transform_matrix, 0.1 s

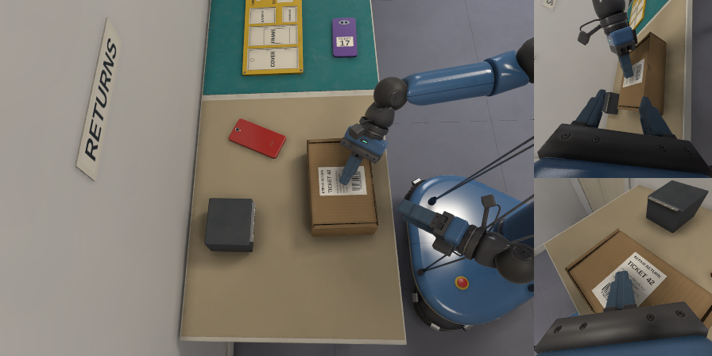R 543 -8 94, 42 64 -64, 84 -55 0, 0. L 421 97 157, 78 -55 -30, -36 -1 -93, 60. Base. Camera 647 380 1038, 9 -38 -92, -100 -2 -8
right matrix: 0.353 0.835 0.421 0.543 0.539 -0.550 0.638 -0.008 0.764 0.001 -0.645 0.094; gripper: 0.000
left matrix: -0.513 -0.359 0.779 0.421 -0.834 -0.007 -0.552 0.097 0.204 -0.933 -0.296 0.157; gripper: 0.060
base: 0.000 0.000 0.000

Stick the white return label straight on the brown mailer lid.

right matrix: 0.354 0.836 0.420 0.522 0.539 -0.549 0.639 -0.009 0.764 0.000 -0.645 0.095
left matrix: -0.514 -0.357 0.780 0.414 -0.834 -0.008 -0.552 0.109 0.203 -0.934 -0.293 0.163
